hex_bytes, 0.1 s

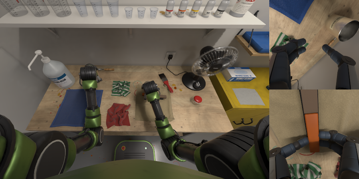R 97 746 407, 0 100 0, -8 0 -100, 19, tips 0 -19 128, 12 17 130, -12 17 130. L -284 616 499, 0 94 34, -50 -30 81, 40, tips 0 29 145, 12 -28 146, -12 -28 146. Base. Head 0 58. Camera 1677, 0 85 53, 100 0 0

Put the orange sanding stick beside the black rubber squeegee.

8008008007FD80780AF75800800800800800800800800800800800800800800800ADF800800800800800800800800800800800800800800
